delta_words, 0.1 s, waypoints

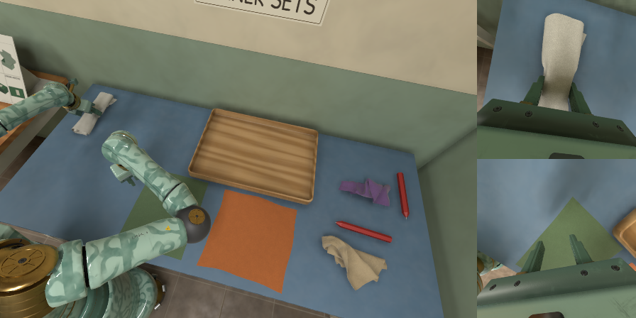R -304 761 388, -5 100 7, 76 -1 64, 50. L -622 853 767, 12 90 42, 97 -1 -25, 46. Base. Camera 874, 4 85 53, 100 -5 0

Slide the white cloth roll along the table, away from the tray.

R left 1 near 1 tipaway 0 L down 2 tipaway 0 close 6 B500500500
